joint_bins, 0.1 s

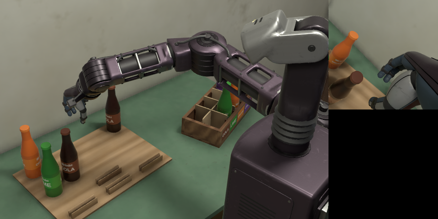R joints 99 14 -104 75 61 -68 73, 642 -7 220, 6 -5 -100, 100 -7 6, 35, tips 13 15 104, 20 63 105, 5 64 105, -8 33 56, -18 33 50. Torso joints 697. Base. Camera -159 553 915, 54 -62 -58, -75 -66 1

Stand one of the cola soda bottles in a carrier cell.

127 122 130 119 130 128 122 113 128 128 128 128 128 128 128 128 128 128 128 128 128 128 128 128 128 128 128
